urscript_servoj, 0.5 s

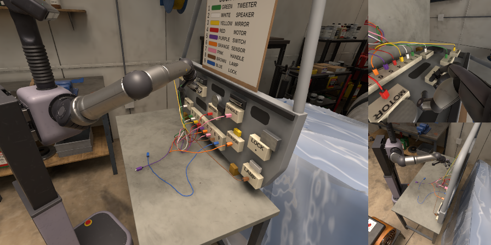R joints 145 54 36 82 -60 -42 -67, 614 -320 345, 53 -43 -73, 46 87 -17, 15, tips 14 20 90, 14 59 92, 5 36 62, -8 34 56. Torso joints 806. Base. Camera -159 -847 673, 69 55 -48, 63 -77 3
servoj([2.5235, 0.9444, 0.6263, 1.4325, -1.0401, -0.7404, -1.1769])
rq_move(206)
set_thumb([0.014, 0.020, 0.090])
set_index([0.014, 0.059, 0.092])
set_middle([0.005, 0.036, 0.062])
set_ring([-0.008, 0.034, 0.056])
set_torso([0.806])
set_base([0.000, 0.000, 0.0000])

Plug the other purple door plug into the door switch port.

servoj([2.5261, 0.9473, 0.6255, 1.4346, -1.0411, -0.7410, -1.1769])
set_thumb([0.014, 0.019, 0.090])
set_middle([0.005, 0.037, 0.062])
set_base([0.020, 0.035, 0.0018])
